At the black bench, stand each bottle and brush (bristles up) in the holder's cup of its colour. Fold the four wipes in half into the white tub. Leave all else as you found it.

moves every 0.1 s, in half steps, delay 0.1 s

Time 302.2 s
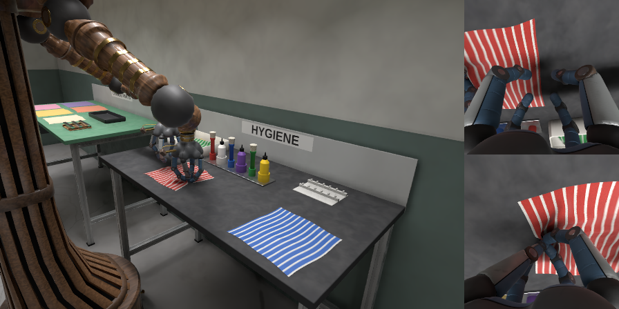C519 R459625530500600500516500599000t500508675i516501671m500521673r487503675e465528429 L427615574500600500401500516062t500541679i541500678m500459679r460500679e349537643

hold
R497500502
hold
R497500502
R495500503
hold
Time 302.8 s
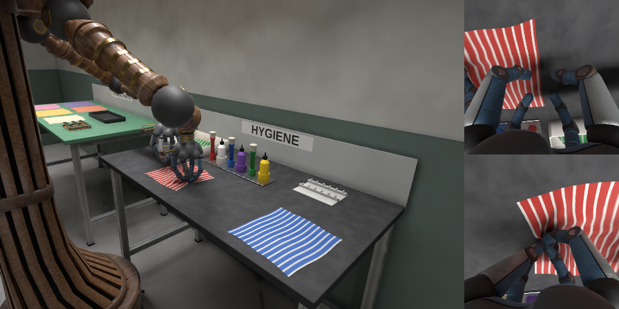C519 R458625531500600500516500599000t500508675i516501671m500521673r487503675e465529430 L427615574500600500401500516062t500541679i541500678m500459679r460500679e349537643

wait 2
R497498502
R497494502 L498500497500498500500
R497492499500498500500 L497502495
R499490498r535497473 L497502495500498500500
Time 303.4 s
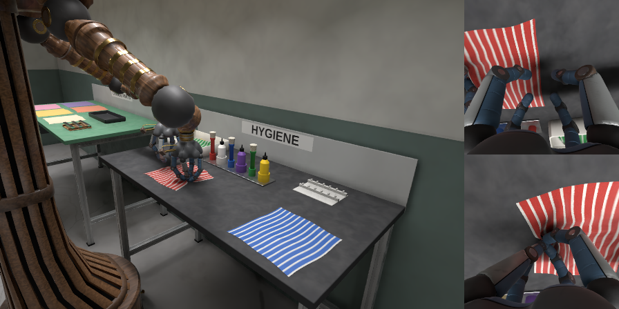C519 R458625531500600500516500599000t500508675i516500671m500521673r487503675e465529430 L427615573500600500401500516062t500541679i541500678m500459679r460500679e350537642

R499486498500498500500i482501487 L499502494500496500500
R497482499500496500500 L500502491
R497482499500496500500 L499504489500496500500
R497482499 L497504490499496498500
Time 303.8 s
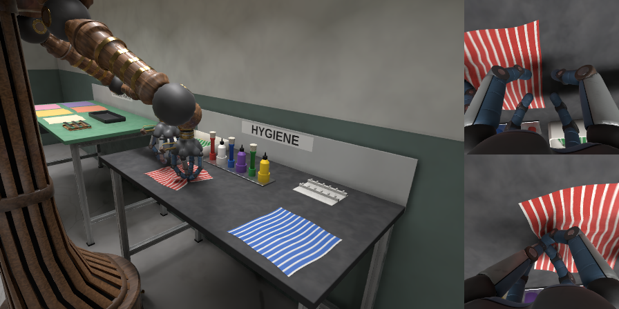C519 R458622531500600500514500599000t500508675i514499669m500521673r487503675e466527430 L428616572500600500401500514062t500541679i541500678m500459679r460500679e350538641

R500482500500498500500 L498504492499496498500
R500482500500496500500 L498504492500496500500
R497486499 L498502492500496500500
R497490499500498500500 L498502497
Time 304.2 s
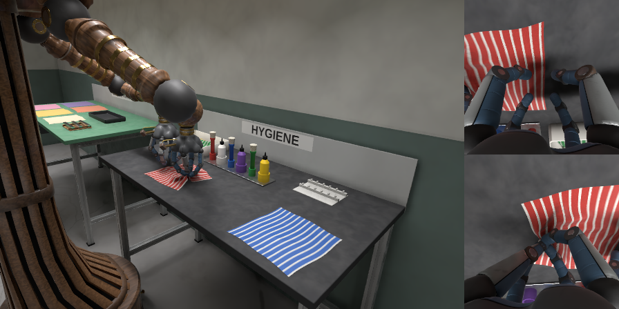C519 R458619531499600500512500599000t500508675i514499669m500521673r487503675e467525429 L428617570500600500401500510062t500541679i541500678m500459679r460500679e351539640

L497500499
hold
hold
hold
L498502501
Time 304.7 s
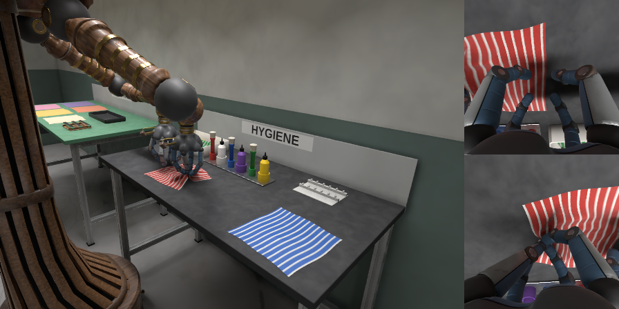C519 R458618531499600500511500599000t500508675i514499669m500521673r487503675e467524429 L428617569500600500400500509062t500541679i541500678m500459679r460500679e351540639

L498508501500498500500
R496500500 L498514501
L500516500
R497500502 L500516500
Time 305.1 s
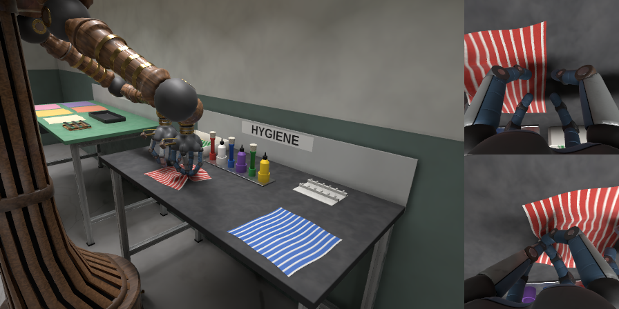C519 R458618531499600500511500599000t500508675i514499669m500521673r487503675e467524429 L428620570500600500400500508062t500541679i541500678m500459679r460500679e350541639

R497500502 L498518501e503500496
R497502502 L498516501500498500500
L498514501
L497510499
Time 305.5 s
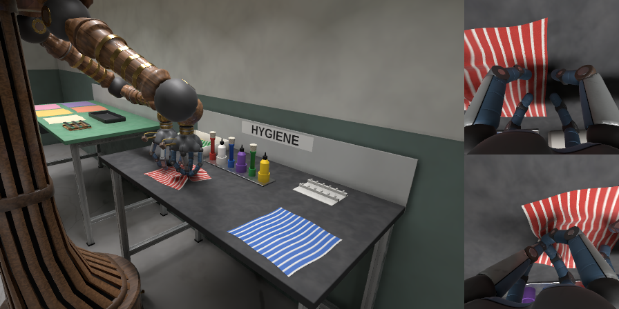C519 R458619531499600500511500599000t500508675i514499669m500521673r487503675e467525430 L428623570500600500400500508062t500541679i541500678m500459679r460500679e350541638

R496498500 L497508499
L498506501
L498504501
hold
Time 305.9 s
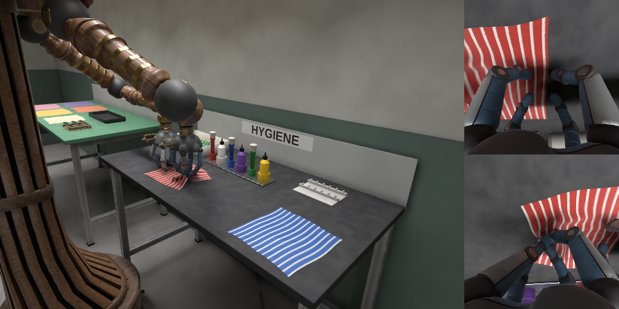C519 R458619531499600500511500599000t500508675i514499669m500521673r487503675e467525430 L429625570500600500400500508062t500541679i541500678m500460678r460500679e350542637

hold
Lt500495500i496500500m500504500r505500500
R497498502 L497504499
L499504498t500494500i496500500r505500500
R497498502 Lt500494500i496500500m500499500r505500500
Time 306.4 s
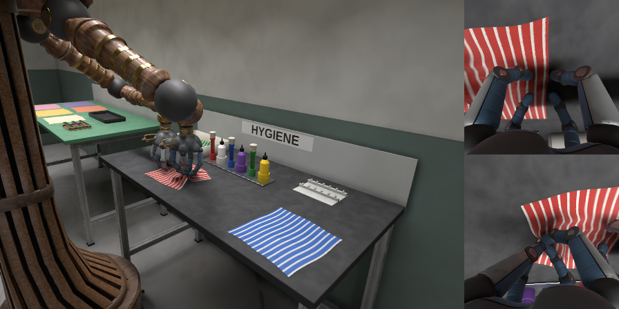C519 R458619531499600500511500599000t500508675i514499669m500521673r487503675e467525430 L429625570500600500400500508058t500538679i538500679m500460679r464500679e350542637

R497498502 Lt500494499i496500500m500499500r505500500
R495500503 L499506498t500493499i495500500r505500500
Lt500493499i495500500r505500500
R497498502 L499504498i495499500r505500500
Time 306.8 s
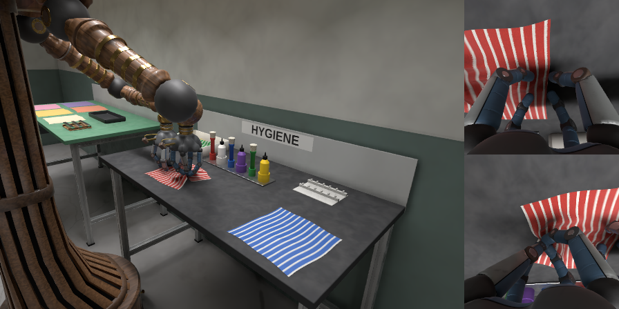C519 R457619532499600500511500599000t500508675i514499669m500521673r487503675e467525430 L429625569500600500400500508052t500532679i535501679m499460678r468500679e351542637

R497498502 L499504498t500495500i500499500r506499500
R495498503 Lt500496500r506499499
L499506498t500495500r507499499
R497498502 Lt500495500
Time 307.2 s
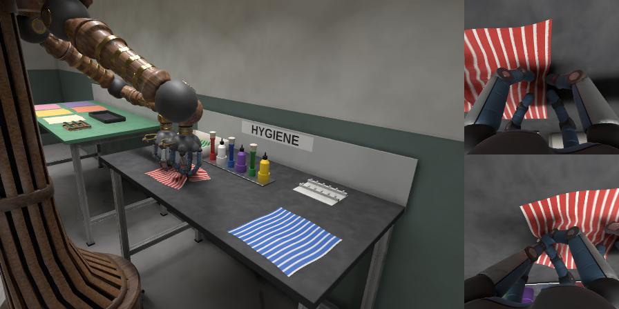C519 R457619532499600500511500599000t500508675i514499669m500521673r487503675e467526431 L429625569500600500400500508046t500526679i534501679m500460678r472501679e351542637

R497498502 L498504497t500495500r506499500
R497498502 L500504496t500495500r506499500
R495498503 Lt500495500r506500500
Lt500495500r507499499
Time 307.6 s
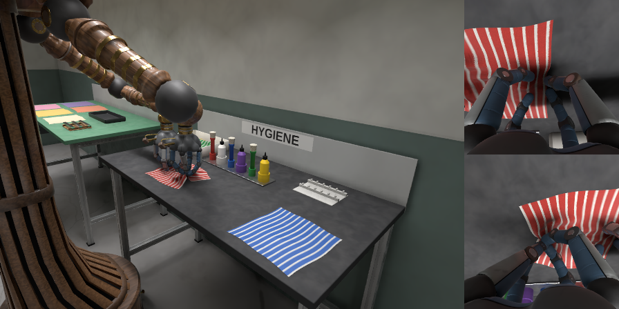C519 R456619533499600500511500599000t500508675i514499669m500521673r487503675e467526431 L430625569500600501400500507040t500519679i534501679m500460679r476502680e351542637

R497498502 Lt500495500r508498499
R497498502 L498506492t500495500r508498499
R495498503 Lt500494500r507498499
L496506493497500499500t500494500r509498498
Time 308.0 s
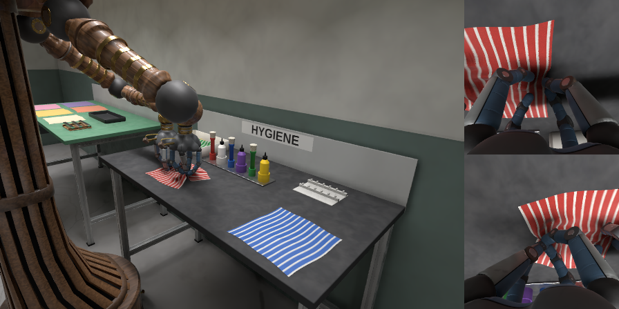C519 R456619533499600500511500599000t500508675i514499669m500521673r487503675e467526432 L430625569500600501400500507034t500513679i534500679m500460679r479502681e352542636

L496508493t500494499r509498498
R497498502 L497506495t500494499r507499499
Lt500500499r507500499
Lr507499499
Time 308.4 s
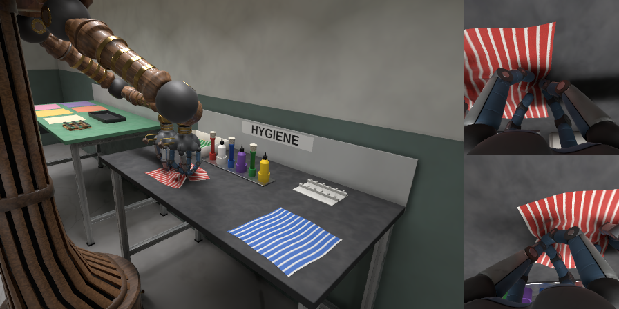C519 R456619533499600500511500599000t500508675i514499669m500521673r487503675e467526432 L430625569500600501400500507028t500508679i534500679m500460679r486501680e351542636

R497500499 Lr508499498
Lr510499500
Lr511499499
Li499500500m500501500r511498498
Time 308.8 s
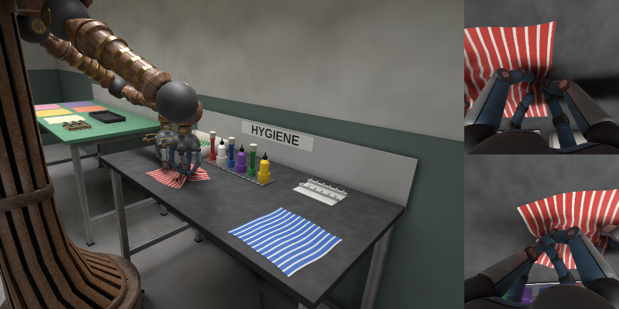C519 R455619533499600500511500599000t500508675i514499669m500521673r487503675e467526432 L430624569501600501400501507031t500511679i534500679m500460679r488502683e352542636

Lt500486492i482500492m500518493r524499483
Lt500475483i466500481m500533483r539499467
Lt500469477i461500475m500539477r548499455
Lt500475481i475500483m500524485r546505460
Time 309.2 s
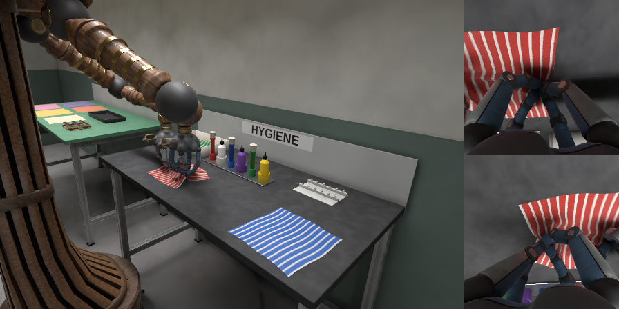C519 R456619534499600500511500599000t500508675i514499669m500521673r487503675e467526432 L430625569500600501400500507001t500503675i516498671m500482669r493494680e352542636

Li478502485m499517490r546506463
Lt500478484
Lr547507463
Lt500477483i477502484m496517490r549507463
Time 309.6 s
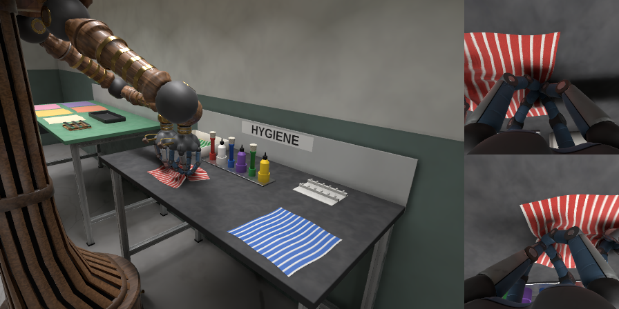C519 R455619533499600500511500599000t500508675i514499669m500521673r487503675e467526432 L430625569500600501400500507000t500502675i515498671m504484669r493493680e351542636

Lr550507462
L499508498t500476482i476502483m496517489r551507461
L499508498r551507460
L500506500t500474481m496517489r551507459
